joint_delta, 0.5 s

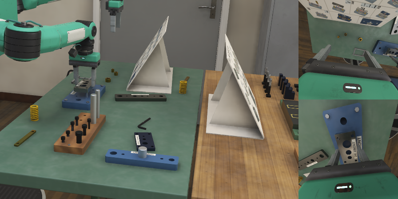R joints 87 32 -93 111 -94 85 -9, 513 -77 69, 1 4 -100, -100 3 0, 56. L joints 104 51 -89 105 101 -99 54, 563 265 232, 0 0 -100, 0 -100 0, 110. Torso joints 618. Base. Camera 931 -1635 582, -10 94 -34, 99 12 5

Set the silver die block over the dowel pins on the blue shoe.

R482498490496479487499490 L500500500501500500500500
